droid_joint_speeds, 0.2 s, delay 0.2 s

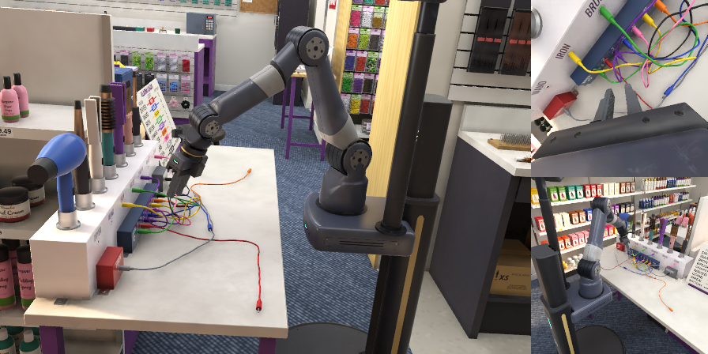R joints -25 35 85 -18 44 66, 557 184 143, 36 -6 -93, -47 -87 -12, 22. Torso joints 523. Base. Camera 350 1421 661, -3 -94 -35, -100 0 7

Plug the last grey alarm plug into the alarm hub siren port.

[0.46, -0.12, 0.21, -0.12, 0.07, 0.23, 0.80, 0.000, 0.000, 0.000, 0.00]
